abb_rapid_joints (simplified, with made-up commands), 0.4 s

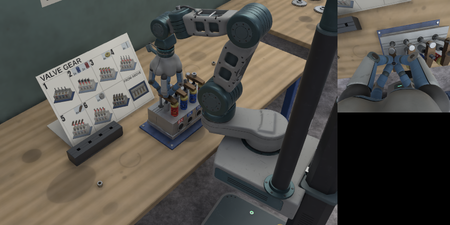R joints -20 20 -22 135 0 66 152, 428 58 191, -1 0 -100, -88 -47 1, 11, tips 0 -15 156, 16 0 157, 0 15 157, -15 0 157. Torso joints 587. Base. Camera -172 883 996, 43 -61 -67, -82 -58 -1
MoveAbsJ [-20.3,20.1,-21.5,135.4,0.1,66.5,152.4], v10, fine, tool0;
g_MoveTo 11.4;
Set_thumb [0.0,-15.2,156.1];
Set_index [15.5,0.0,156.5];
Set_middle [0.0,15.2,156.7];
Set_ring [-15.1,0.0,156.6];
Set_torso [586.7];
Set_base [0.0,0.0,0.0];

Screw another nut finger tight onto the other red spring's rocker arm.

MoveAbsJ [-20.2,19.8,-21.8,135.0,0.1,67.1,151.2], v10, fine, tool0;
g_MoveTo 0.0;
Set_thumb [0.0,-12.1,154.1];
Set_index [9.6,0.0,153.1];
Set_middle [0.0,9.2,153.2];
Set_ring [-9.2,0.0,153.1];
